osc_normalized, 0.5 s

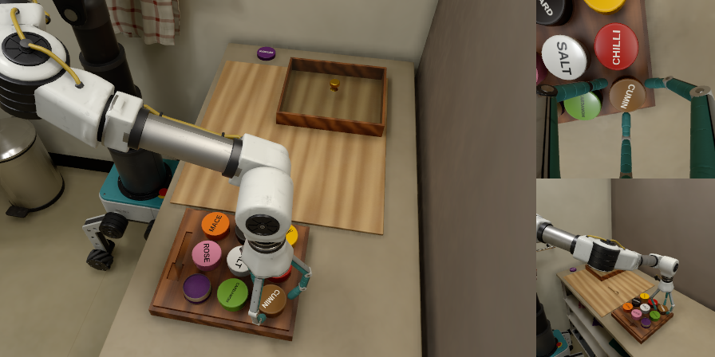R 580 -589 64, 2 -2 -100, 75 -66 3, 66, tips 0 -39 199, 34 21 199, -34 21 199. Base. Camera 650 -950 870, -12 62 -78, 98 19 -1

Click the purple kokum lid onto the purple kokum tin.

[-0.105, 0.518, 0.142, 0.000, -0.002, 0.259, 0.20, 0.000, -0.006, 0.004, 0.000, 0.000, 0.000, 0.000, 0.000, 0.000, 0.000, 0.000, 0.000]
